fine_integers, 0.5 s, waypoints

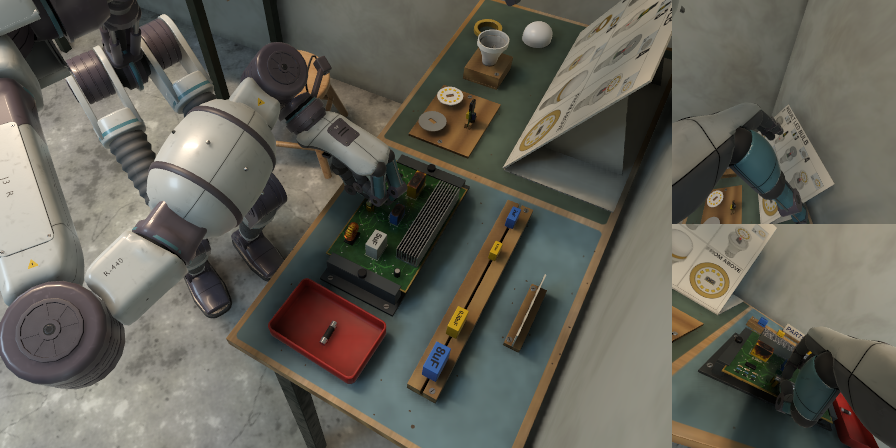R 538 152 46, 25 4 -97, 93 28 25, 0, tips 24 46 132, 28 70 135, 9 55 79. L 560 393 370, 71 28 -65, 37 -93 0, 119, tips 21 13 152, 30 -130 154, 6 -130 154. Base. Camera 973 -188 784, -49 29 -82, 59 80 -6
53842,15188,4575,17673,23634,2695,0,2403,4620,13223,2768,6982,13506,858,5532,7851,55991,39308,37025,-26728,-5063,-12290,11900,2136,1349,15194,2995,-12959,15360,581,-13010,15448,0,0,0

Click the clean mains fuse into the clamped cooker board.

53845,15202,3417,17664,23627,2668,0,2603,5720,12823,2968,5682,12806,858,5532,7951,55997,39329,37017,-26729,-5065,-12289,11900,2133,1348,15195,2995,-12955,15362,581,-13005,15449,1,-1,1
